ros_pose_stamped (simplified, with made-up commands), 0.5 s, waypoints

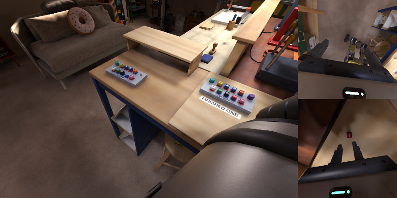R 38 -685 64, 1 0 -100, -91 41 -1, 31. L 290 341 315, 0 0 -100, 30 -96 0, 110. Base. Head -34 49. Camera 104 -44 436, 55 -37 -75, -56 -83 0
right_pose: {position: {x: 0.0381, y: -0.6852, z: 0.0637}, orientation: {x: -0.541, y: 0.841, z: 0.000, w: 0.004}}
right_gripper: {position: 0.0306}
left_pose: {position: {x: 0.2902, y: 0.3406, z: 0.3151}, orientation: {x: -0.989, y: -0.149, z: 0.001, w: 0.001}}
left_gripper: {position: 0.1100}
base: {forward: 0.0000, left: 0.0000, turn_left: 0.000}
head: {pan: -0.600, tilt: 0.849}

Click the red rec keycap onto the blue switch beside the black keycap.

right_pose: {position: {x: 0.0197, y: -0.6986, z: 0.0488}, orientation: {x: -0.500, y: 0.866, z: -0.002, w: 0.000}}
left_pose: {position: {x: 0.2903, y: 0.3406, z: 0.3150}, orientation: {x: -0.989, y: -0.149, z: 0.001, w: 0.001}}
